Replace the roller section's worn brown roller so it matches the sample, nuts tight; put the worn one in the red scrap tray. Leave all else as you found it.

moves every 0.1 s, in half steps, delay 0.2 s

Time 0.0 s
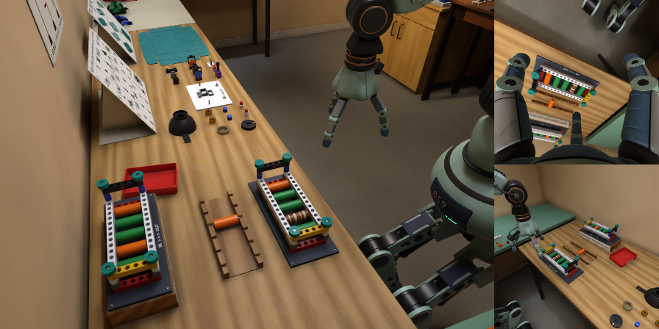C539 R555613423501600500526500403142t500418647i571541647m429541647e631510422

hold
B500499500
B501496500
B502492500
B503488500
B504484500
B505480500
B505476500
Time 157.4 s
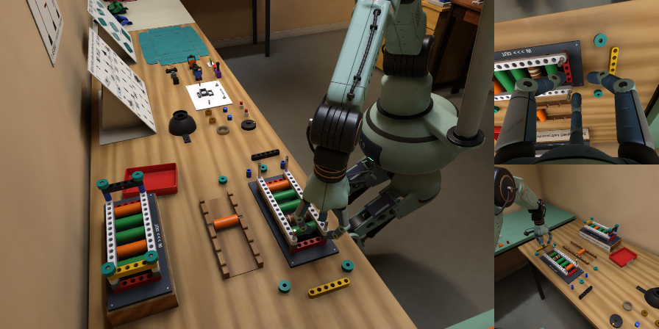C539 R535645380500600500463500407037t500473647i523514647m477513647e569539443

R487502587503568499500
R486508584503566499500
R489516576500560500500
R490522566500550500500
R494524543503534499500
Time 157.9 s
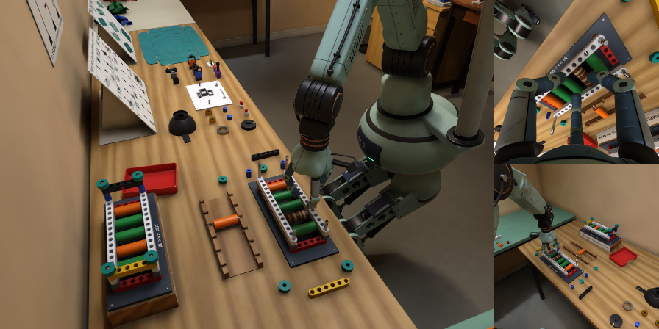C539 R531645403500600500415500447037t500473647i523514647m477513647e569529457

R497522521503518499500
R498512508500506500500
R498504503500502500500
hold
hold
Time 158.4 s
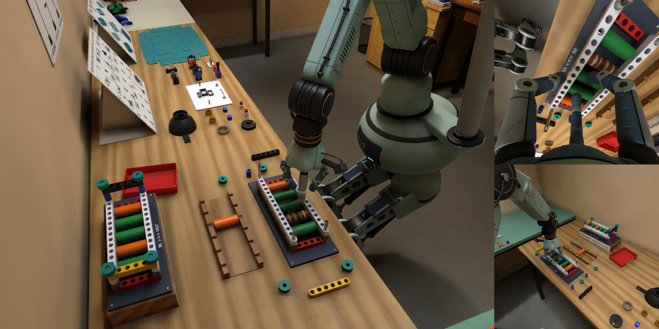C539 R530650411501600500406501467037t500473647i523514647m477513647e568528461

hold
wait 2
R500512500
R500526500
R500530500
R502526501
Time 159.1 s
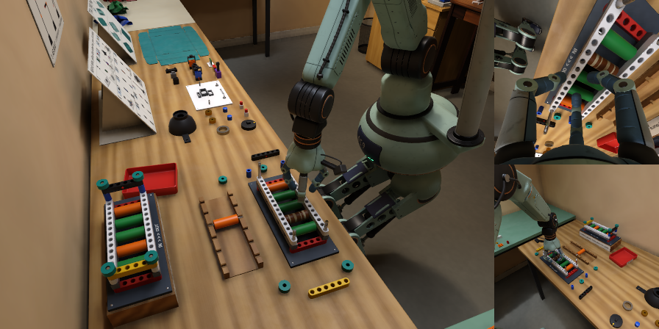C539 R530652411501600501405501467037t500473647i523514647m477513647e567529460

R506518501
R510512503
R511504504
R511500504
hold
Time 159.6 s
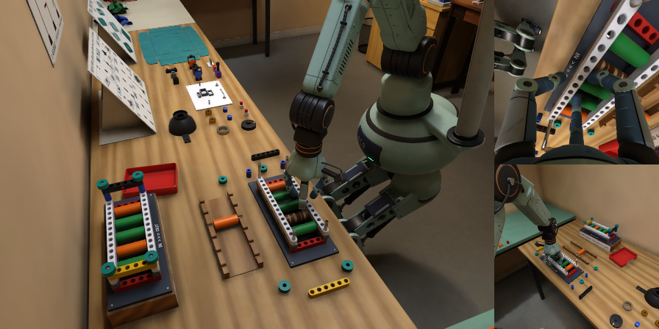C539 R531657412501600501405501467037t500473647i523514647m477513647e565531458

hold
Ri500497499m501497499
Ri500496499m501496499
Rt500509501
Rt500510500
Rt500511499
Rt500513496
R504500500t500513496
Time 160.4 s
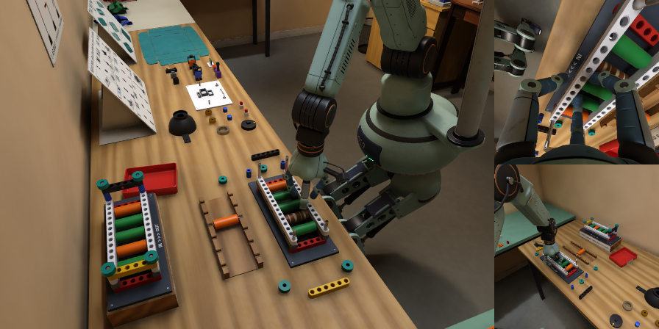C539 R532657412500600500406500467034t500480647i523516647m477516647e566530458

Rt500513496
Rt500511497
R502500501
hold
hold
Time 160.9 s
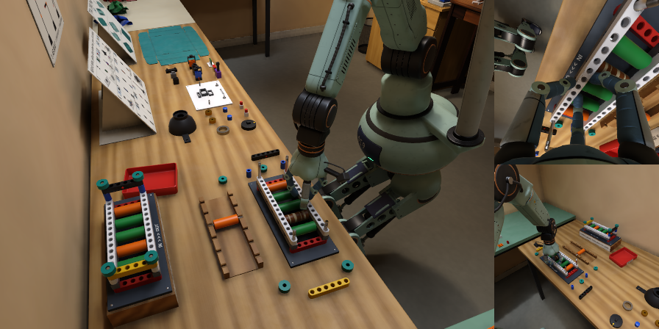C539 R533657412500600500406500467028t500491646i523517647m477517647e566530458

R500486500
R500470500
R500460500
R500456500
R500454500
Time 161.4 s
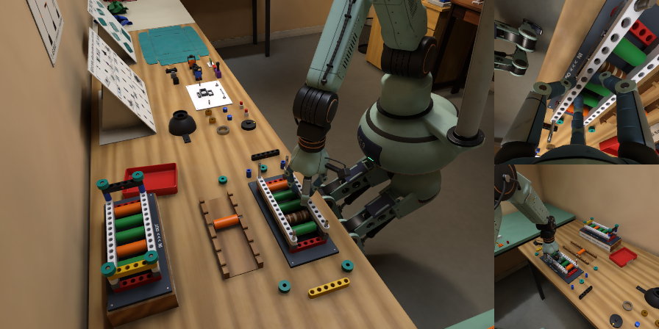C539 R533653412500600500405501467028t500491646i523518647m477518647e567529460

R500454500
R500454500
R500456500
R498454499
R493456505
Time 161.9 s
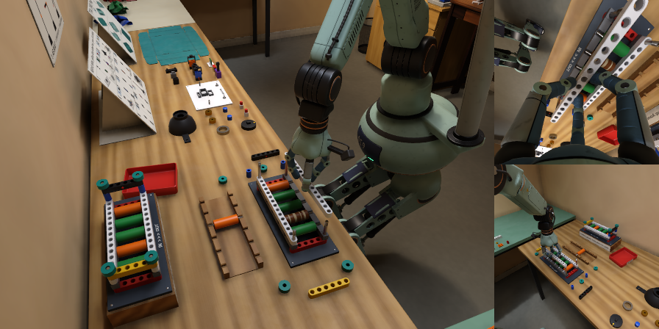C539 R533641412500600500405500467028t500491646i523518647m477518647e572524465

R472458525
R447464548
R431476564
R423490574
R418500575
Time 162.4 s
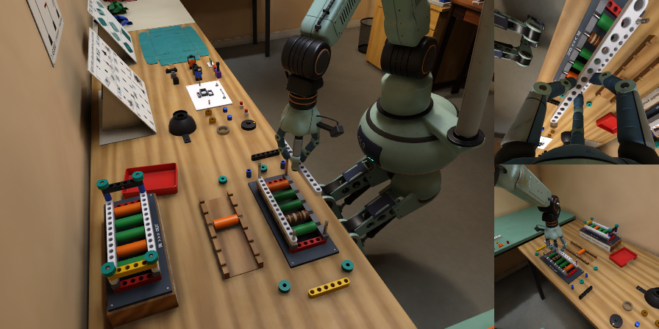C539 R525630419501600500405501467028t500491646i523518647m477518647e574520471

R418508575
R421518574
R421526574
R423536571
R426546569
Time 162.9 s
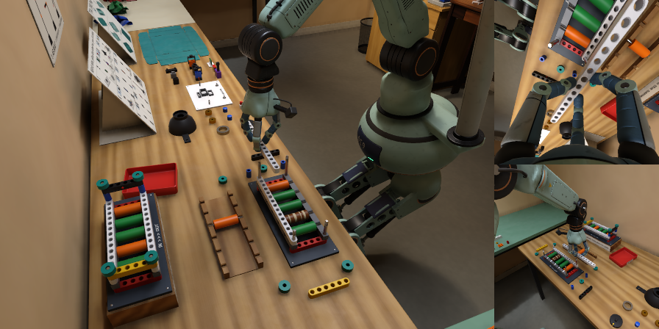C539 R503631439501600500405501467028t500491646i523518647m477518647e567523476

R435562562
R444576553
R458590538
R474598522
R491588508
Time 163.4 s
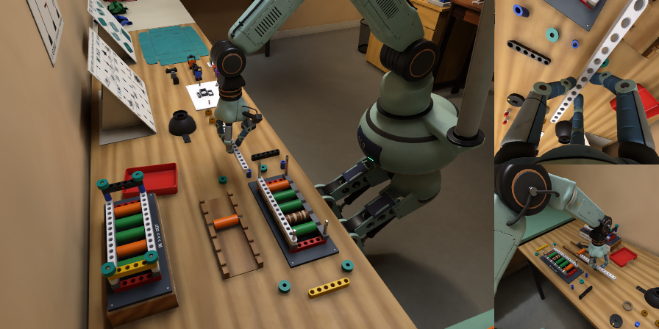C539 R485647456502600500405501467028t500491646i523518647m477518647e552533478

R498572503
R502544501
R503524499
R501510498
hold
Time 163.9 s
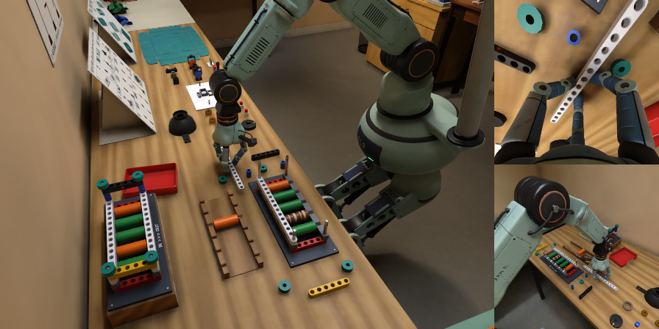C539 R483666458501600500405501467028t500491646i523518647m477518647e542544476

hold
Rt500504498i500497500m500497500
R498502499t500501500i499500500m501500500
R497502498t500498500i502501500m498501500
Rt500496500i504502500m496502500
R498502499t500486500i508502500m492502500
R497500498t500481500i507501500m493500500
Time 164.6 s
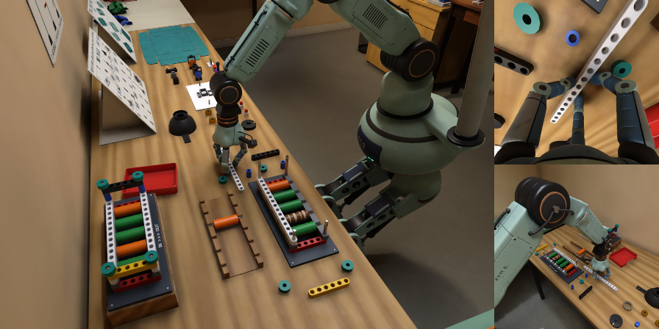C539 R483667458501600500405501467030t500490647i523519647m477519647e542544476

R494500499t500487500i502498500m498498500
R494500499i497496500m503496500
R494500499i493494499m507495499
R495500497t500501500m506495499
hold
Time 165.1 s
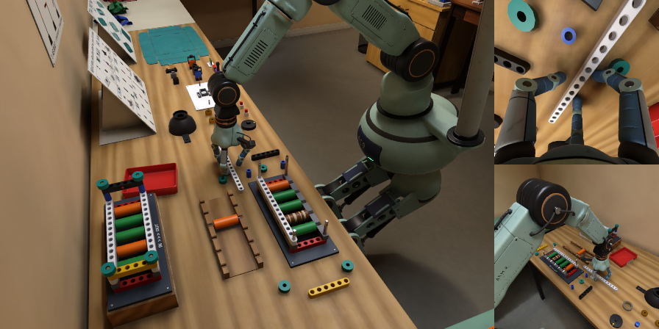C539 R482667457501600500405501467048t500473647i529518647m471518647e541545476

Rm502498500
Ri499499500
hold
R500496500
R500482500
R500466500
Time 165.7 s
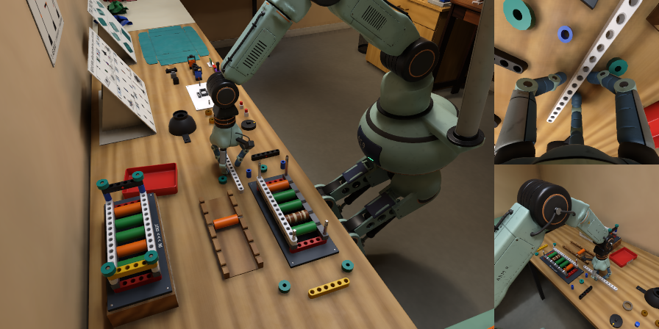C539 R481667457501600500405501467037t500474646i523513646m477513647e541546476

R502452497
R507442488
R522436466
R534436444
R541442429
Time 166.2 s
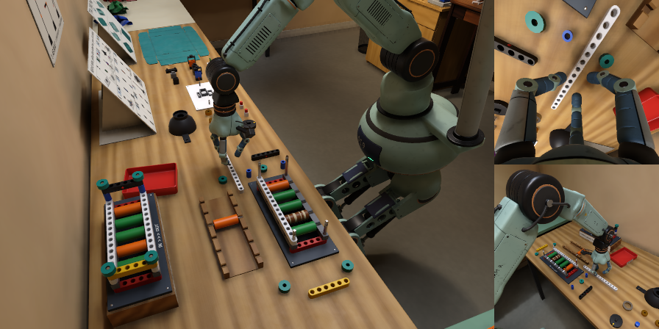C539 R482655455501600500405501467037t500474646i523513646m477513647e545540477

R545446422
R548452419
R549460418
R551470414
R550480413
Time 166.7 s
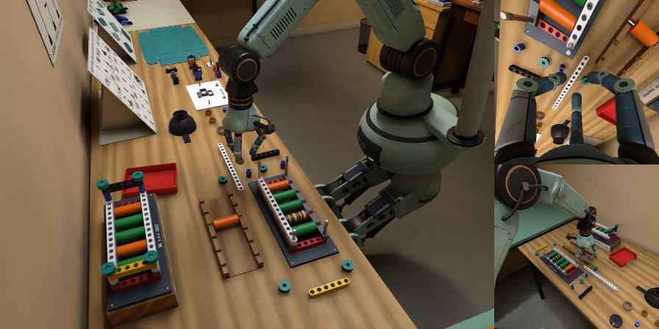C539 R494640435500600501405500467037t500474646i523513646m477513647e556531472

R550498413
R549518418
R536544440
R521562464
R509556484
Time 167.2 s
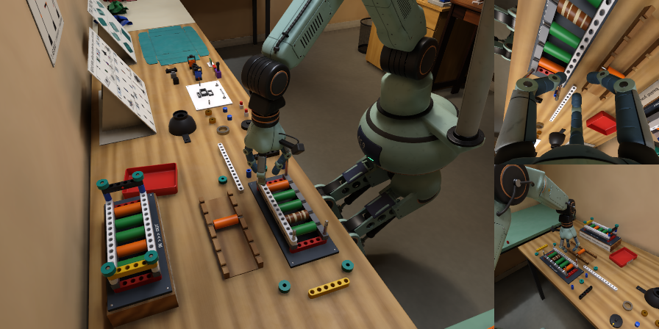C539 R508639412500600501405501467037t500474646i523513646m477513647e561531463

R503538495
R502518501
R502506501
hold
hold
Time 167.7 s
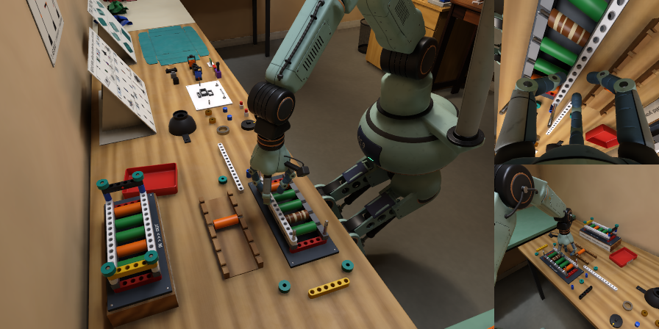C539 R510650409501600501405501467037t500474646i523513646m477513647e558536458

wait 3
R500512500
R500524500
R500530500
R500528500
R503518502
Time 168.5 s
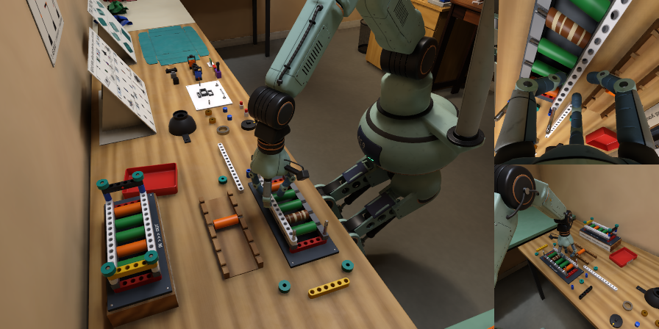C539 R510654409501600501405501467037t500474646i523513646m477513647e558537457

R510510503
R511504504
R511502504
hold
Ri500498500
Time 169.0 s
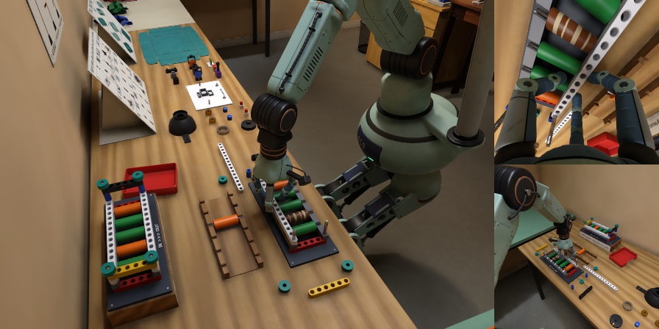C539 R511657410500600500405500467037t500474646i523514646m477514647e557538456

R503500502i500497500m500497500
Ri500496500m500496500
Rt500508501
Rt500509500
Rt500510499
Rt500513497
Rt500513497
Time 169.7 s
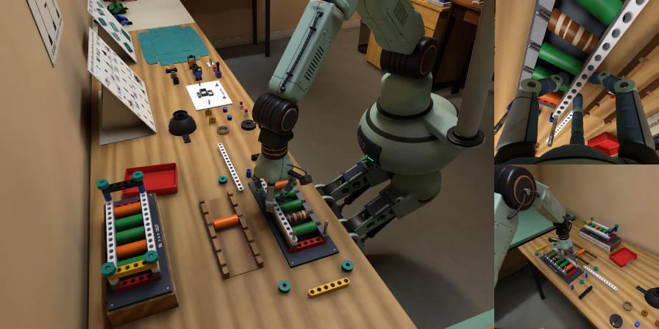C539 R512657410500600500405500467035t500479647i523516647m477516647e557538456

Rt500512496
Rt500513496
hold
hold
Rt500515491
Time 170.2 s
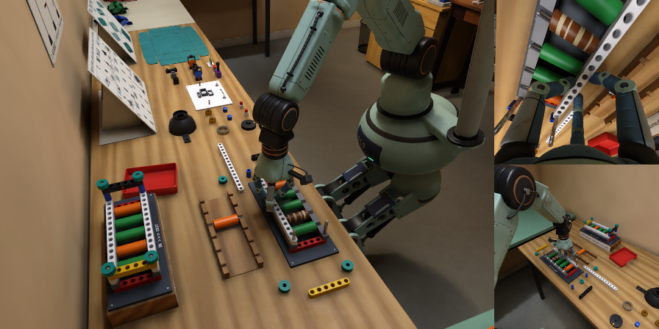C539 R512657410500600500405500467028t500490646i523517647m477517647e557538456

hold
hold
R500486500t500513493i499492499m500492499
R498470499
R498460499
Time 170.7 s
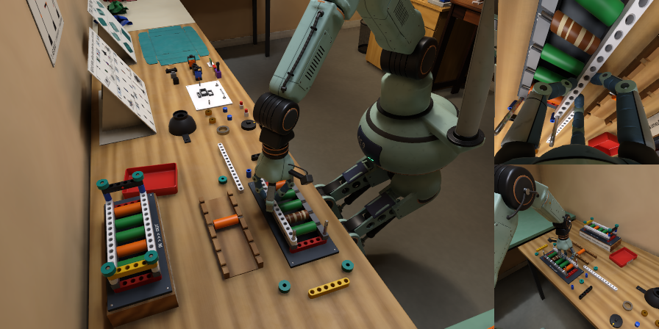C539 R512657410501600500405501467028t500493645i523519647m477519647e557538457

R498456499
R500454500
R500452500
R498452499
R498452499
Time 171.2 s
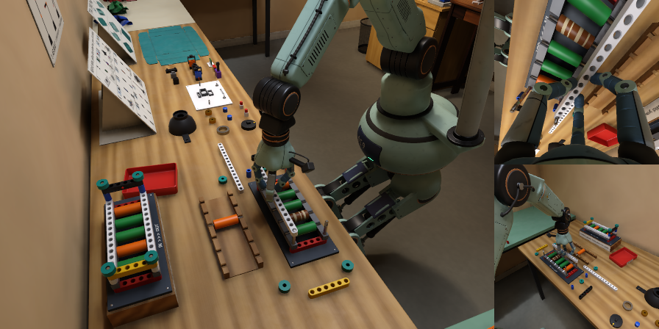C539 R512647410500600500405501467028t500493645i523519647m477519648e561533460

R499456502
R494460506
R492478507
hold
hold
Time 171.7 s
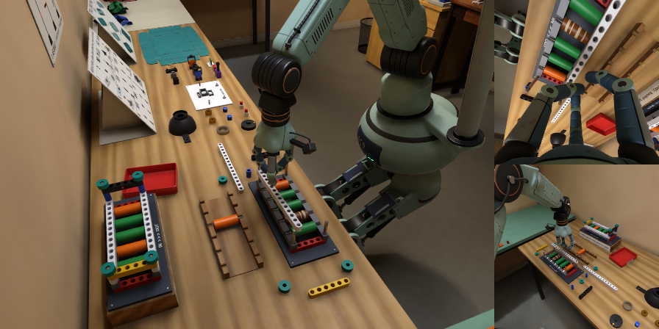C539 R512635411500600500405500467021t500506639i523511646m477511647e564529463

R500500500
hold
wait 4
R499506497498498499500t500495502i494498500m506498500
R498512496496498500500t500472508i500502500m500502500
R498522496494498499500t500469508i501503500
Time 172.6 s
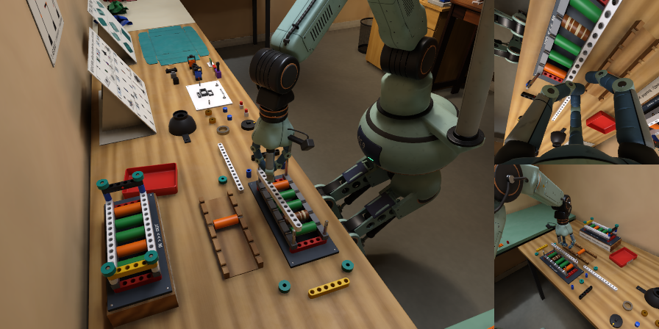C539 R511634411501600500406501467021t500506638i522511646m477511647e564529463

R499532495495496497500
R499530495497496498500t500490501
R499522497
R500510500t500498500
hold
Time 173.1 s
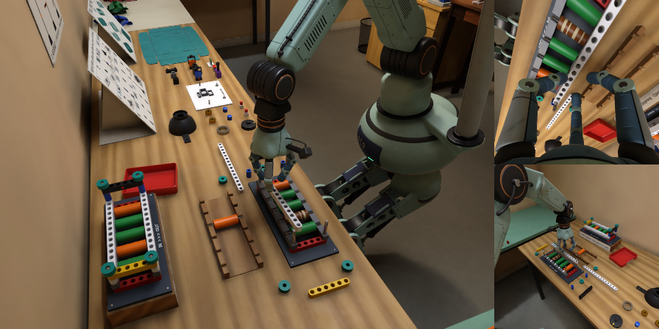C539 R510640410502600496406501465035t500475646i522513646m477513647e562531462

R500500500
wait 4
R500512500497500501500
R500526500496498500500
R499530502
R499528502
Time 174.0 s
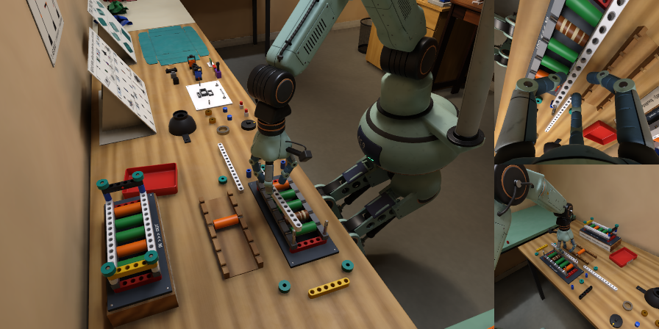C539 R511643410502600495407500464036t500474647i523513646m477513647e561532462

R502520501
R503510499
R504504500
hold
hold
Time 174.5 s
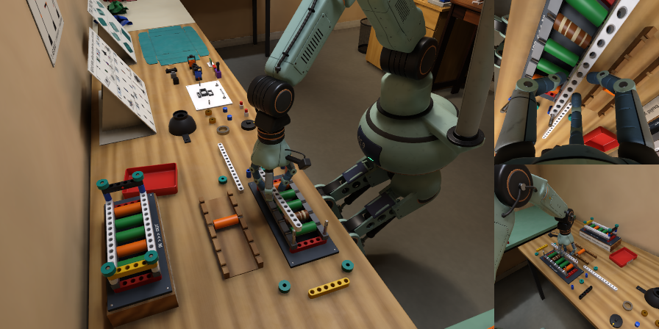C539 R511648410502600494407500464036t500474647i523513646m477513647e559534461

hold
Rt500507502
Rt500510500
Rt500511499
Rt500514496
Rt500514495
Rt500513496
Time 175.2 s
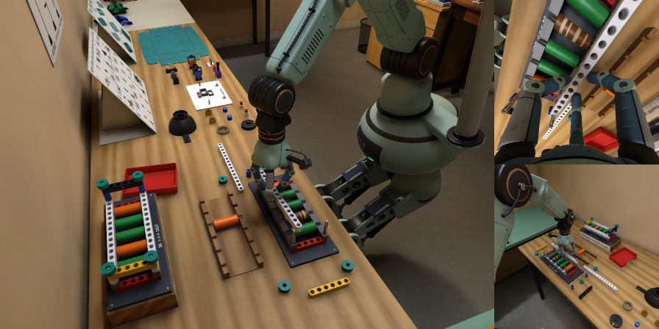C539 R511649410502600494407500464031t500482647i523513646m477513647e559534461

Rt500513496
Rt500512496m500499500
Rt500514494i501495500
Ri501493500
Rt500512494m501496499
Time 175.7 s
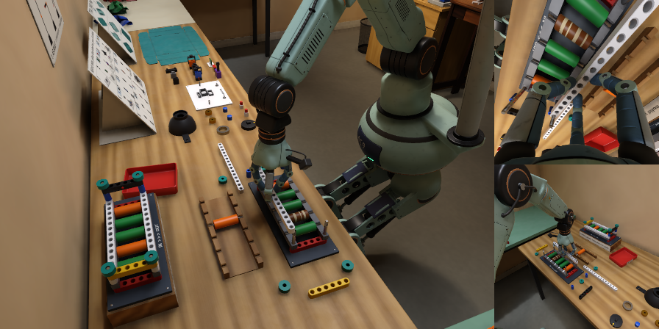C539 R511648410502600494407500464028t500491646i522519647m477516647e559534461

R500500500
R500500500500500500500
R500496500502504501500
R501492498504506500500
R501490498506506501500
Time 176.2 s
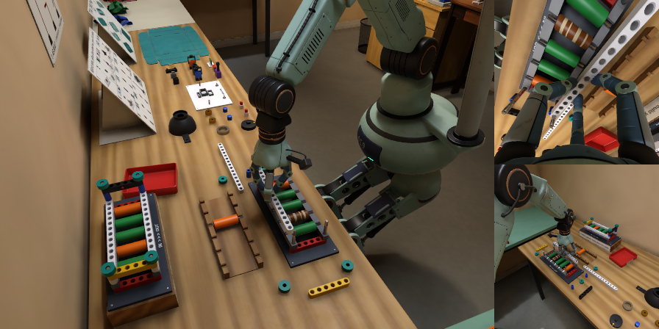C539 R511649410502600494406500465028t500493646i522520647m476517647e559534461

R501492498505506503500
R501492498505506503500
R503492499506506501500
R500490500
R500488500
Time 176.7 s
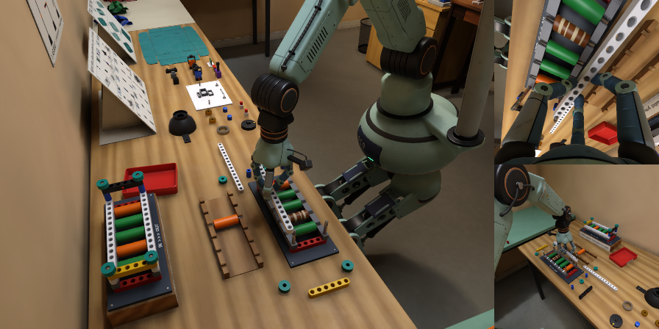C539 R511646410500600499404500470028t500493646i523520647m477519647e561533460

R500488500
R500488500
R500488500
R500488500
R500490500
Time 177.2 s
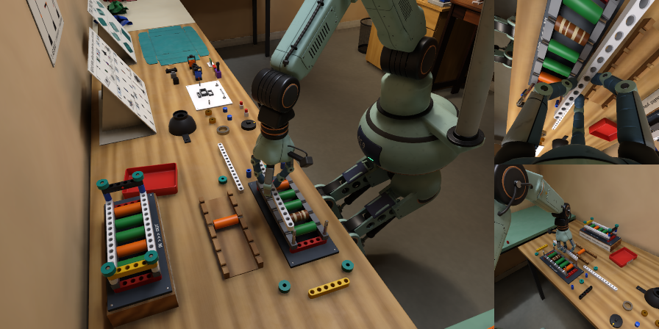C539 R511643410500600500404500471028t500493646i523519647m477519647e562532460

R500490500
R500488500
R500488500
R500488500
R500490500
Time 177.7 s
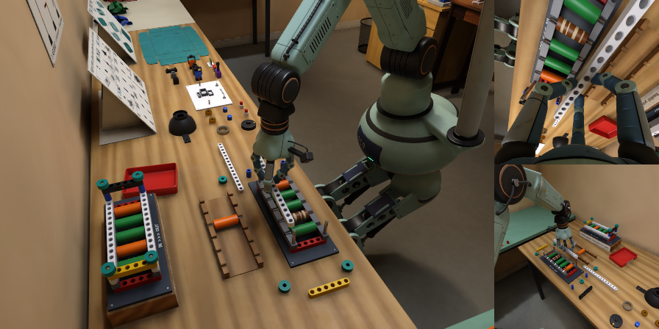C539 R511640410500600500404500471028t500493646i523519648m477519647e563531461

hold
hold
R499498502
R491490508
R479484520
R457490542499498502500
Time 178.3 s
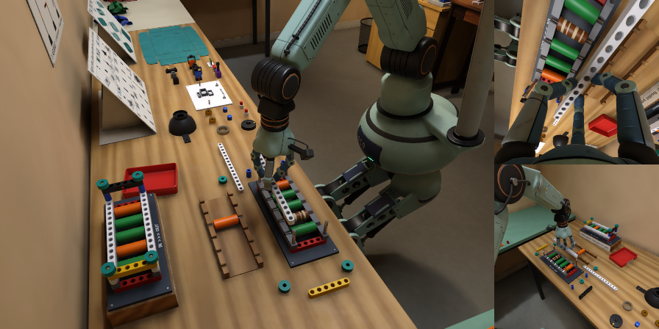C539 R511638410500600500404500471028t500493646i523519648m477519647e563531462

R436498560
R426508569499498502500
R426518573
R426524573501498503500
R427526571500498504500
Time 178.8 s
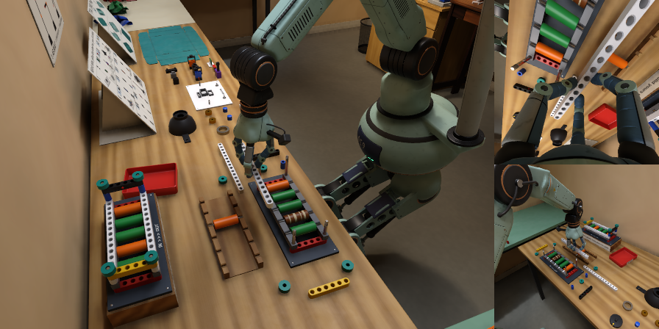C539 R498637422500600500405500470028t500493646i523519648m477519647e559531467

R428528570
R429530568501498503500
R428534570501498503500
R431536569500498504500
R431540569
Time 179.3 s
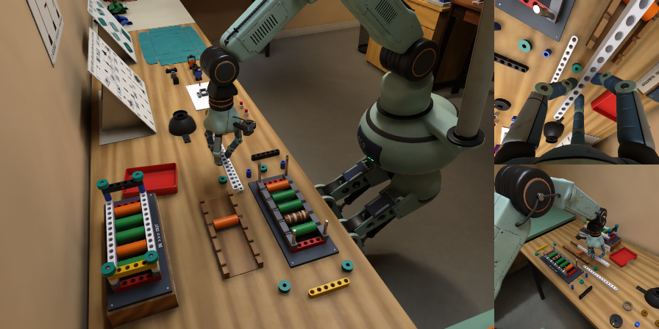C539 R478644441498600499405498468028t500493646i523519648m477519647e548539472

R436546565
R443550555499498502500
R454554545
R473554526
R491548508501500503500
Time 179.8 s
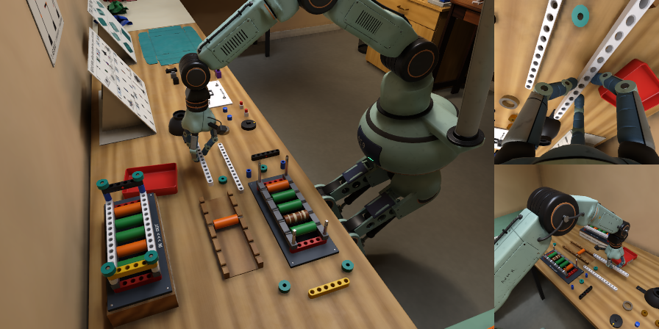C539 R460656459497600498406496467028t500493646i523519648m477519647e536552478

R500534500
R501520498
R500508500
hold
hold
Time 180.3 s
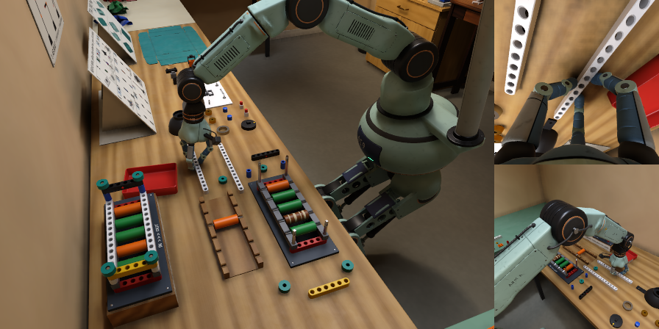C539 R456667462496600498406495467028t500493646i523519647m477519647e531559479

Rt500505498i500496500m500497500
R498502499t500501500i499500500m500500501
Rt500498500i502501500m498501500
R497502498t500496500i504502500m496502500
R497502498t500485499i508502499m492502499
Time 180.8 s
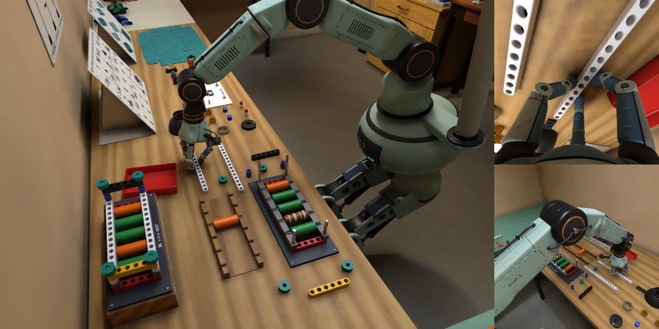C539 R456667462495600498406495467029t500492646i523520648m477520647e531559479

R497502498t500479499i507500499m492500499
R497500498t500485500i503497499m497497499
R494500499i497494500m502495500
R494500499t500498501i493494500m506494500
R495500497i493495500m507495500
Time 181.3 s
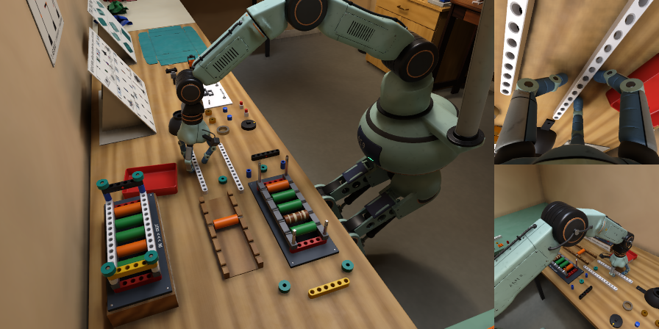C539 R455667462496600498406495467050t500474646i530520647m470520646e531560479

Rm505496500
Ri498498500
Rt500501500
hold
R500498500
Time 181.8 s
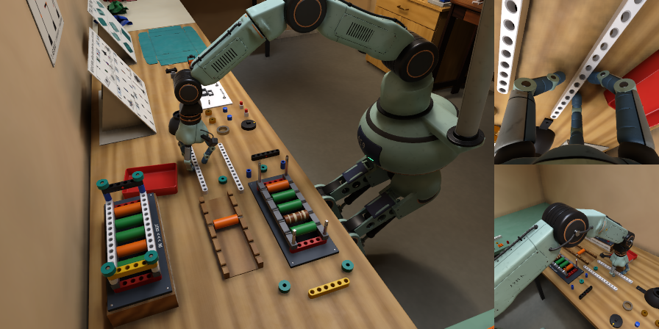C539 R454667461496600498406495467038t500472647i523514647m477514647e530561478

R499484502
R500466500t500501500
R504452498500498500500
R510446490500494500500
R529446473500482500500
R550448453501468498500
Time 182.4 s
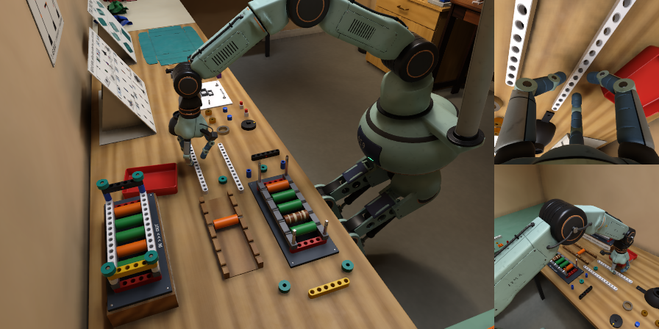C539 R455660461496600498406495466037t500473646i523513647m477513646e532557479

R566452441501458498500
R573458433501454498500
R576466431501452498500
R576470431502452497500
R577472429502452497500
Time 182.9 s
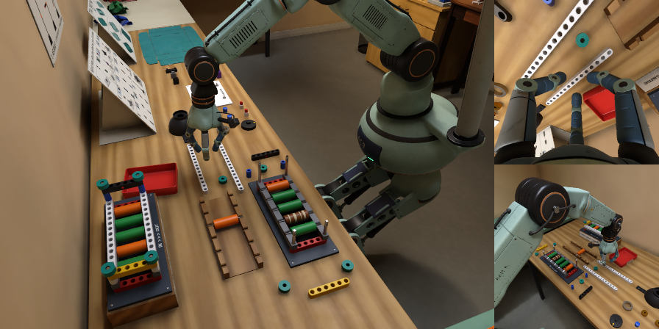C539 R469647449496600497421495439037t500473646i523513647m477513646e543543475

R578476427501450498500
R578480427501450498500
R577484429502450497500
R578486427502450497500
R581492427501450498500
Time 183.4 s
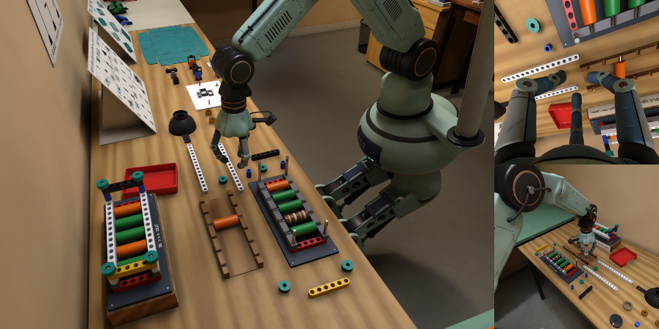C539 R490640429498600498457497410037t500473646i523513647m477513646e555533469

R580498428501450498500
R580504428501450498500
R577514429501452498500
R574528431500454500500
R559548446500464500500
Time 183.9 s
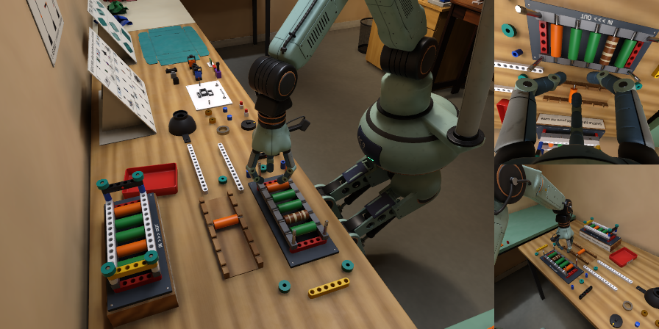C539 R512638410500600500503500400037t500473646i523513647m477513646e564530462

R541560464501474498500
R523554481500486500500
R507540492
R500520500
hold
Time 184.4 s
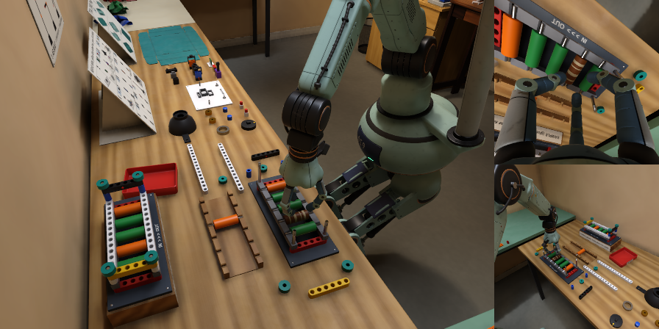C539 R526651397500600501533501405037t500473646i523513647m477513646e565535452

hold
hold
hold
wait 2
R500512500
R500524500501500498500
